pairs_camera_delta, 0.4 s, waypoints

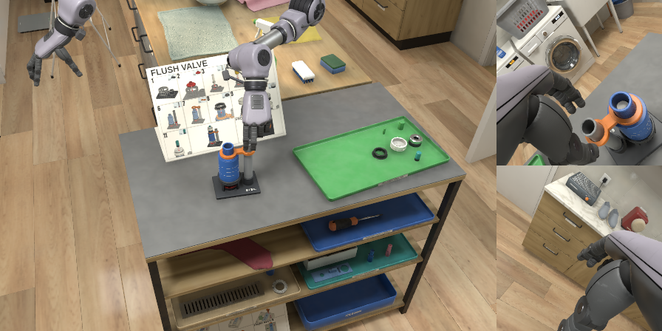R -544 -253 1380, 0 73 69, -95 22 -23, 96, tips 15 -12 123, 26 105 124, 5 106 125, -16 106 122, -40 102 103. L 1 -77 1369, -4 71 71, -4 -71 71, 53, tips 15 -13 124, 24 -80 125, 5 -81 126, -11 -40 64, -27 -37 59. Base. Camera 1916, 0 -73 -68

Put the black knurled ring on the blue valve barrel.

R: position x=+0 y=+0 z=+0 thumb thumb_x=+0 thumb_y=+0 thumb_z=+0 index index_x=+0 index_y=+0 index_z=+0 ring ring_x=+0 ring_y=+0 ring_z=+0 | L: position x=+129 y=-15 z=+30 rotation rx=-0.1 ry=-11.7 rz=-12.2 grip=+4 thumb thumb_x=+0 thumb_y=+2 thumb_z=+0 index index_x=+1 index_y=-2 index_z=+0 middle middle_x=+0 middle_y=-2 middle_z=+0 ring ring_x=+0 ring_y=+0 ring_z=+2 little little_x=+0 little_y=+0 little_z=+1 | base forward=+0 left=+0 turn_left=+0.0
